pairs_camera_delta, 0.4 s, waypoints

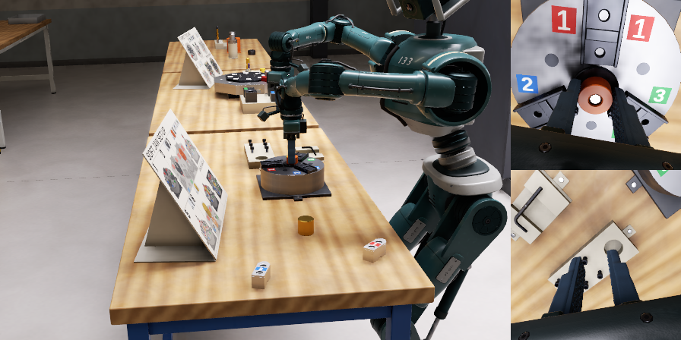R 84 -202 2134, 3 94 33, -41 31 -86, 25. L 107 -38 1967, 3 94 33, 4 -33 94, 33. Base. Camera 692, -2 -95 -32

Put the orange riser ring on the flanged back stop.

R: position x=+0 y=+0 z=+0 rotation rx=+0.0 ry=+0.0 rz=-0.1 | L: position x=+0 y=+0 z=+0 grip=+14 | base forward=+0 left=+0 turn_left=+0.0
